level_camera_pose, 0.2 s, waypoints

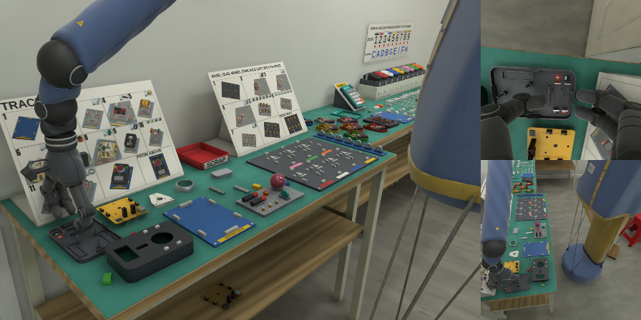R -364 466 751, -2 100 1, -75 -2 66, 47, tips 0 -35 159, 15 34 160, -15 34 160. Camera 483, 1 38 92, 100 -3 0
R409616438498600501425498566047t500500500i500500500m500500500

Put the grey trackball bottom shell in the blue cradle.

R409617438498600501425498566048i500501500m500501501
